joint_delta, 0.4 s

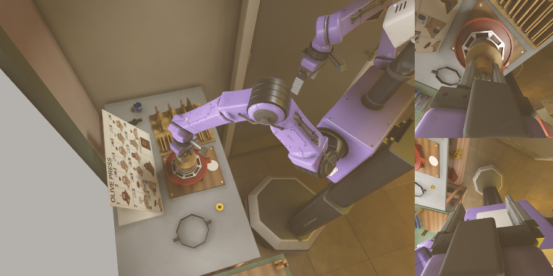R joints 156 14 78 107 4 -100 111, 259 40 432, 0 0 -100, 0 -100 0, 94. L joints 150 18 -22 105 7 -47 -12, 449 448 172, 0 0 -100, 0 -100 0, 38. Torso joints 799. Base. Camera 69 732 1085, 35 -38 -86, -71 -70 2

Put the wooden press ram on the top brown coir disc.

L500500500500500500500515 B500500500
